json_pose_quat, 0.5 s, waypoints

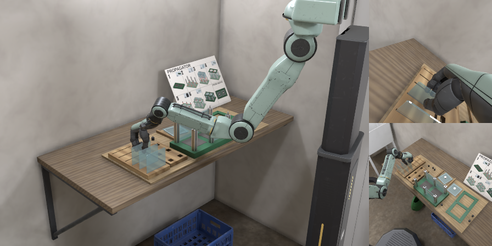R 704 160 959, 0 0 -100, 97 -26 0, 15, tips 19 39 149, 31 73 150, 8 73 150, -13 48 80. Base. Camera -383 1640 1913, 46 -79 -41, -86 -50 0
{"arm": {"position": [0.704, 0.160, 0.959], "rotation": [0.002, -0.793, -0.610, 0.001], "gripper": 0.015, "thumb": [0.019, 0.039, 0.149], "index": [0.031, 0.073, 0.150], "middle": [0.008, 0.073, 0.150], "ring": [-0.013, 0.048, 0.080]}, "base": [0.000, 0.000, 0.000]}

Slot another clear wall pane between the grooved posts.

{"arm": {"position": [0.703, 0.160, 0.956], "rotation": [0.002, -0.793, -0.610, 0.000], "gripper": 0.003, "thumb": [0.019, 0.045, 0.149], "index": [0.031, 0.067, 0.150], "middle": [0.008, 0.068, 0.150], "ring": [-0.013, 0.048, 0.079]}}
